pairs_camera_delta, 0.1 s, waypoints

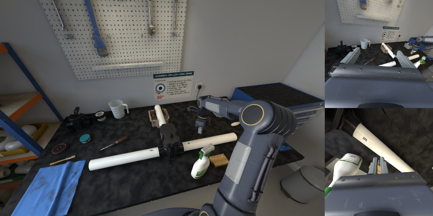R 248 149 739, 7 82 57, 54 -51 67, 8. L -424 110 253, 27 -42 87, 96 7 -26, 110. Base. Camera 744, 0 -80 -60

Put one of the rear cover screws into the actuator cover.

R: position x=-75 y=-43 z=+19 rotation rx=-0.1 ry=-0.6 rz=+0.3 grip=-3 | L: position x=+0 y=+0 z=+0 rotation rx=+0.1 ry=+0.0 rz=+0.0 | base forward=-1 left=+0 turn_left=+0.0
